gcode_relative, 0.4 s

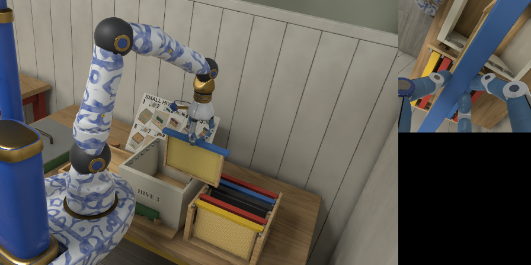R 406 -139 1102, 1 -1 -100, 99 14 1, 22, tips 0 -27 146, 12 8 144, -14 8 144. Base. Camera -512 -637 1714, 77 41 -49, 53 -83 14

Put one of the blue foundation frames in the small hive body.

G91 G1 X-24.8 Y90.0 Z-1.3 A0.0 B0.0 C0.0 S6.8
